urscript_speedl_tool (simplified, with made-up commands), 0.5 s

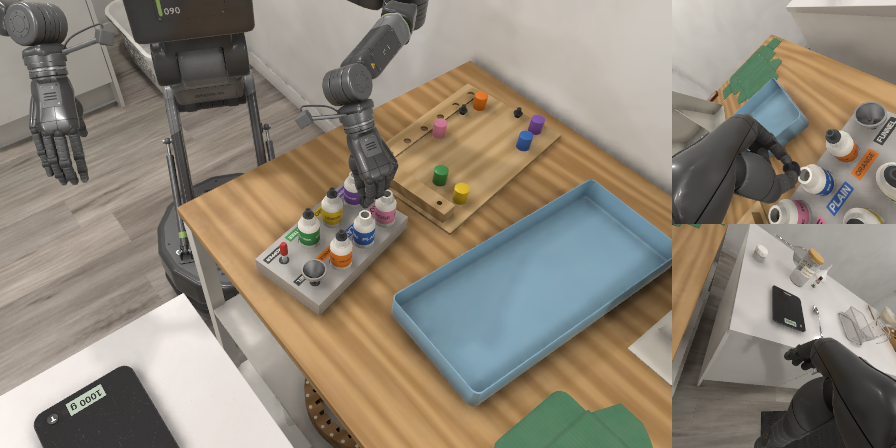R -447 766 799, 0 100 0, 22 0 -98, 96, tips 15 -12 123, 21 106 124, 4 106 125, -13 107 122, -28 104 102. L 63 904 822, 1 100 -2, -48 2 88, 1, tips 15 -35 124, 16 -57 126, 7 -44 66, -10 -42 59, -22 -41 53. Base. Camera 1081, 0 77 64, 100 0 0

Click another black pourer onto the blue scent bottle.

right: speedl(in_tool([0.001, -0.001, -0.001, 0.00, 0.00, 0.00]), a=5)
right: rq_move(0)
right: set_thumb([0.000, 0.000, 0.000])
right: set_index([0.000, 0.000, 0.000])
right: set_middle([0.000, 0.000, 0.000])
right: set_ring([0.000, 0.000, 0.000])
right: set_little([0.000, 0.000, 0.000])
left: speedl(in_tool([0.000, 0.000, 0.001, 0.00, 0.00, 0.00]), a=5)
left: rq_move(255)
left: set_thumb([0.000, 0.000, 0.000])
left: set_index([0.000, 0.000, 0.000])
left: set_middle([0.000, 0.000, 0.000])
left: set_ring([0.000, 0.000, 0.000])
left: set_little([0.000, 0.000, 0.000])
set_base([0.000, 0.000, 0.000])
